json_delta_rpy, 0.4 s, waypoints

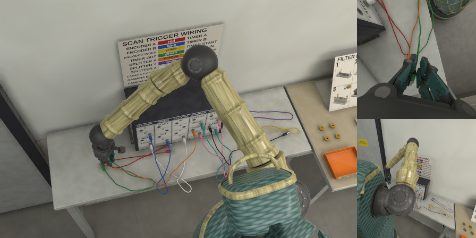R 689 91 171, 2 1 -100, -44 90 0, 11. Base. Camera 11 340 1729, 36 -34 -87, -65 -76 3

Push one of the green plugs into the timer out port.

{"arm": {"position": {"x": -61.5, "y": -94.7, "z": 32.3}, "rotation": {"roll": -0.2, "pitch": -0.3, "yaw": -24.1}, "grip": 0.00}}
